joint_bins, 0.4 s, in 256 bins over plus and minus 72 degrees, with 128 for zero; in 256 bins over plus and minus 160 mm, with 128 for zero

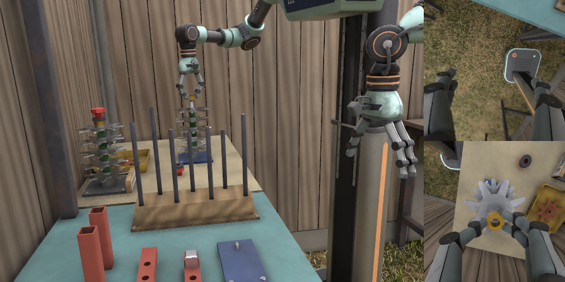R joints -11 54 116 53 -95 15, 369 -405 267, 0 0 -100, 99 10 0, 22, tips 0 -20 145, 12 20 146, -12 19 146. L joints -53 69 131 39 -62 134, 203 362 188, 0 0 -100, 0 -100 0, 126, tips 0 75 145, 12 -74 147, -12 -74 147. Torso joints 932. Base. Camera 755 866 422, -33 -91 -25, -93 36 -5

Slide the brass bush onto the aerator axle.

128 128 128 128 128 128 15 128 128 128 128 128 128 128 128 128 128 128 128 128 128 128 255 128 128 128 128 128 128 128 128 128 128 128 128 128
